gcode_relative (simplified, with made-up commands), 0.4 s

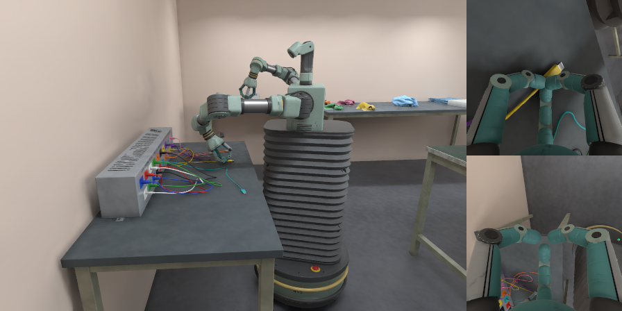R 423 -412 267, 36 -13 -93, -87 31 -38, 13, tips 0 -14 132, 12 7 132, -13 8 133. L 403 164 9, -52 -11 -85, -83 -18 53, 0, tips 0 9 132, 7 -1 134, -7 -1 134. Base. Camera 11 1543 487, 24 -92 -30, -97 -24 -2

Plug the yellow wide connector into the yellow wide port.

T1 G91 G1 X0.0 Y0.0 Z0.0 A0.0 B0.0 C0.0 S12.7
T2 G91 G1 X-0.2 Y0.0 Z20.9
T2 M100 (thumb) 0.0 -2.2 -1.1
T2 M100 (index) -3.0 1.0 -3.1
T2 M100 (middle) 2.1 1.0 -3.1
